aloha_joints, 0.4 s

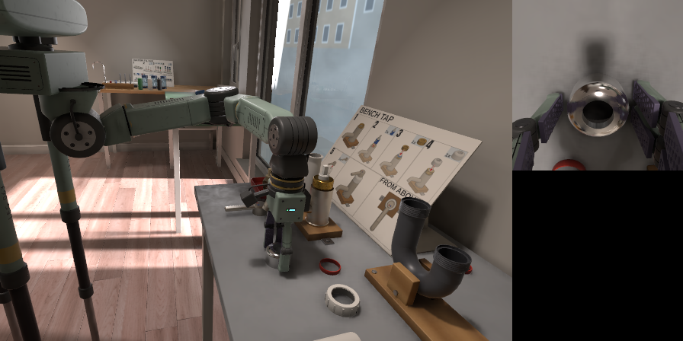R joints -21 99 88 98 80 91 99, 682 -251 24, 0 0 -100, -6 100 0, 66. Torso joints 601. Base. Camera 546 -754 402, 14 92 -37, 99 -13 7
[-0.363, 1.735, 1.535, 1.711, 1.404, 1.583, 1.730, 0.55, 0.601, 0.000, 0.000, 0.000]

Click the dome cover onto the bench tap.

[-0.363, 1.735, 1.534, 1.712, 1.404, 1.583, 1.730, 0.13, 0.601, 0.000, 0.000, 0.000]
